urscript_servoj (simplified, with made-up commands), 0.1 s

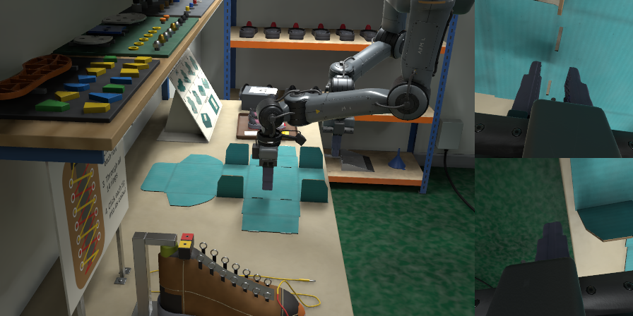R joints -9 22 -48 104 -39 -79 -2, 188 -66 65, 0 0 -100, 100 3 0, 0. L joints -4 -3 -15 85 26 -81 -10, 389 162 55, -1 0 -100, 3 -100 0, 31. Torso joints 694. Base. Camera 330 1507 739, 10 -91 -41, -99 -12 1
right: servoj([-0.1616, 0.3823, -0.8404, 1.8082, -0.6793, -1.3714, -0.0343])
right: rq_move(255)
left: servoj([-0.0644, -0.0533, -0.2547, 1.4774, 0.4516, -1.4185, -0.1686])
left: rq_move(172)
set_torso([0.694])
set_base([0.000, 0.000, 0.0000])

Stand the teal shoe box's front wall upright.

right: servoj([-0.1203, 0.3957, -0.8894, 1.7563, -0.6410, -1.3211, -0.0310])
left: servoj([-0.0581, -0.0808, -0.2214, 1.4056, 0.4254, -1.3438, -0.1720])
left: rq_move(63)
set_base([0.000, 0.000, 0.0001])
